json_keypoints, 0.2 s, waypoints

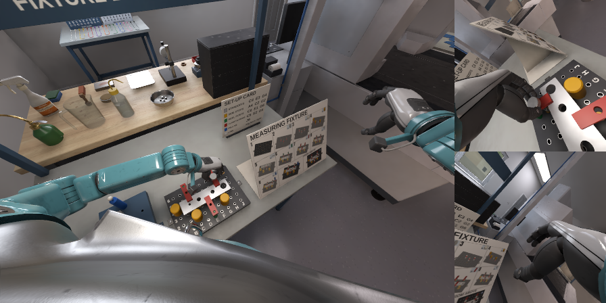R 502 -268 384, 56 0 -83, 83 0 56, 65, tips 15 6 125, 24 87 125, 7 87 126. L 366 145 97, 0 1 -100, -78 63 1, 22, tips 16 -27 124, 24 -64 125, 6 -65 125. Base. Head 14 53. Camera 97 19 660, 58 15 -80, 25 -97 0
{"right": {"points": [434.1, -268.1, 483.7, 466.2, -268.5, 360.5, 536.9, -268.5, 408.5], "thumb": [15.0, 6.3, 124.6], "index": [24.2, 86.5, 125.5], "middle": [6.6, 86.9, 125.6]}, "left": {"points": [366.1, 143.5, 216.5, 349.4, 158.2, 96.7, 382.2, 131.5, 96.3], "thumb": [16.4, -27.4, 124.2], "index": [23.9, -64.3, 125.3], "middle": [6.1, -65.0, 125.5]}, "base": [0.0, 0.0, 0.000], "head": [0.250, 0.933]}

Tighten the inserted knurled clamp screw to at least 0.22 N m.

{"right": {"points": [434.1, -268.6, 483.7, 465.9, -268.9, 360.3, 537.0, -268.9, 408.6], "thumb": [15.1, 6.4, 124.6], "index": [24.2, 86.3, 125.5], "middle": [6.6, 87.1, 125.6]}, "left": {"points": [366.2, 145.1, 216.5, 360.1, 157.5, 96.5, 371.2, 133.1, 96.4], "thumb": [16.2, -43.8, 119.6], "index": [22.8, -56.7, 123.4], "middle": [5.7, -55.9, 122.4]}, "base": [0.0, -0.2, 0.000]}
